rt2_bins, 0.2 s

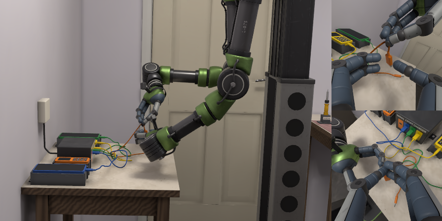R 407 -82 964, 35 55 -76, 76 -64 -10, 0, tips 0 -5 146, 12 3 147, -12 5 148. L 396 -63 922, 40 -91 -7, -89 -40 20, 21, tips 0 20 129, 12 -18 131, -12 -19 131. Base. Camera 393 1846 1347, -4 -98 -17, -100 3 3

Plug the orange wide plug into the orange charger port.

0 128 128 128 128 128 128 255 128 128 128 128 128 128 128 128 128 129 121 127 119 140 145 212 128 128 128 128 128 128 128 128 128 128 128 128
